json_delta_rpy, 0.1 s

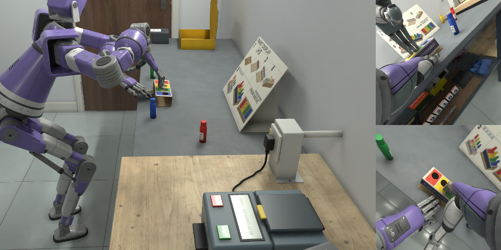R 380 -275 939, -45 10 -89, 86 -20 -46, 96, tips 15 -36 106, 21 130 107, 4 130 108, -12 131 104. L 334 -232 825, 8 -11 -99, -74 66 -14, 30, tips 56 -104 74, 27 -143 96, 4 -154 101, -17 -144 98. Base. Camera -116 -1782 1566, 38 79 -47, 91 -42 3

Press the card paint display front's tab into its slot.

{"right": {"position": {"x": -1.1, "y": 0.3, "z": -0.7}}, "left": {"grip": 0.15, "middle": {"middle_x": 0.2, "middle_y": 1.0, "middle_z": 0.1}}}
